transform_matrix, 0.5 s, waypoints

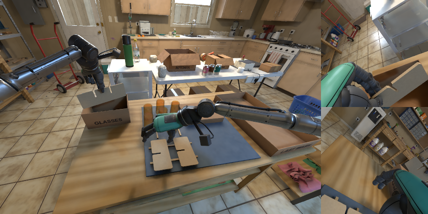R 439 -91 111, 16 20 -97, 18 96 23, 84, tips 15 -3 124, 24 96 125, 6 96 126, -10 40 66, -21 39 60. L 710 127 207, -3 -3 -100, -95 -30 4, 1, tips 16 -38 124, 24 -55 125, 7 -54 126, -10 -42 60, -22 -41 55. Base. Head -14 28. Camera 163 -22 491, 77 -21 -61, -23 -97 4
right matrix: -0.971 0.176 0.162 0.439 0.207 0.957 0.202 -0.091 -0.119 0.230 -0.966 0.111; gripper: 0.084; thumb: 0.015 -0.003 0.124; index: 0.024 0.096 0.125; middle: 0.006 0.096 0.126; ring: -0.010 0.040 0.066; little: -0.021 0.039 0.060
left matrix: 0.302 -0.953 -0.027 0.710 -0.953 -0.301 -0.032 0.127 0.022 0.036 -0.999 0.207; gripper: 0.001; thumb: 0.016 -0.038 0.124; index: 0.024 -0.055 0.125; middle: 0.007 -0.054 0.126; ring: -0.010 -0.042 0.060; little: -0.022 -0.041 0.055
base: 0.000 0.000 0.000
head: -0.239 0.492

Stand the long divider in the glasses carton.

right matrix: -0.998 0.067 -0.001 0.429 0.067 0.998 0.012 -0.107 0.002 0.012 -1.000 0.058; index: 0.024 0.097 0.126; little: -0.021 0.039 0.059
left matrix: 0.272 -0.962 0.000 0.737 -0.962 -0.272 0.003 0.130 -0.003 -0.001 -1.000 0.192; gripper: 0.000; thumb: 0.016 -0.044 0.122; index: 0.023 -0.052 0.125; middle: 0.006 -0.051 0.124; ring: -0.010 -0.041 0.060; little: -0.021 -0.041 0.055
